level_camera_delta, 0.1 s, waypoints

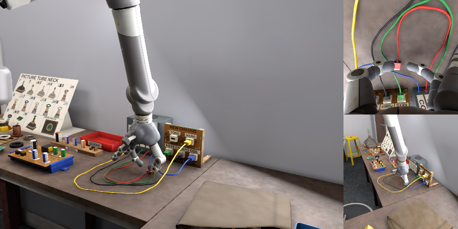R -78 438 1014, 4 99 11, -80 -3 60, 28, tips 0 -27 158, 30 125 157, 0 24 160, -30 125 157. Base. Camera 465, 1 23 97, 100 -3 0

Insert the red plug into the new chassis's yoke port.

R508524503500500500501t500500500i500500500m500500500r500500500 B500500500
